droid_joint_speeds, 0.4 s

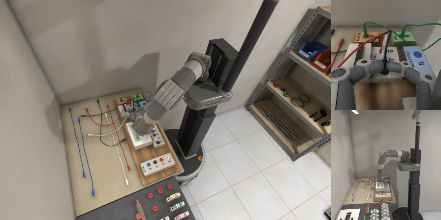R joints -40 73 -20 116 -62 52 -111, 403 -132 935, -7 -90 -44, -100 8 -1, 4, tips 0 -16 159, 30 123 158, 0 11 162, -30 126 155. Torso joints 967. Base. Camera 639 679 1952, -34 -55 -76, -91 40 11

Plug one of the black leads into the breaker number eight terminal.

[0.00, 0.01, 0.01, -0.01, 0.00, 0.00, 0.00, 1.00, 0.000, 0.000, 0.000, 0.000, 0.000, 0.000, 0.000, 0.000, 0.000, 0.000, 0.000, 0.000, 0.000, 0.000, 0.000, 0.000]
